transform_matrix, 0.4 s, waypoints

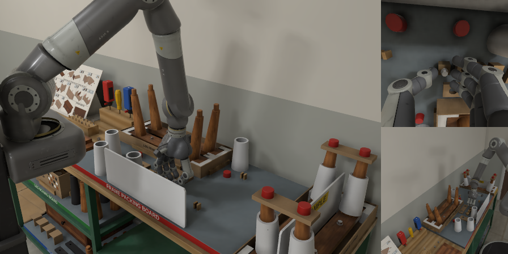R 479 -54 852, -1 7 -100, -11 99 7, 27, tips 0 -26 176, 30 24 178, 0 24 178, -30 24 178. Base. Camera -206 -923 1515, 60 70 -39, 75 -66 0
matrix: -0.994 -0.106 -0.009 0.479 -0.106 0.992 0.069 -0.054 0.001 0.069 -0.998 0.852; gripper: 0.027; thumb: 0.000 -0.026 0.176; index: 0.030 0.024 0.178; middle: 0.000 0.024 0.178; ring: -0.030 0.024 0.178
base: 0.000 0.000 0.000

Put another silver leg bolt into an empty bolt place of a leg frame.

matrix: -0.995 -0.099 -0.008 0.479 -0.099 0.993 0.067 -0.054 0.001 0.067 -0.998 0.853; gripper: 0.018; thumb: 0.000 -0.021 0.176; index: 0.030 0.020 0.178; middle: 0.000 0.020 0.178; ring: -0.030 0.020 0.178
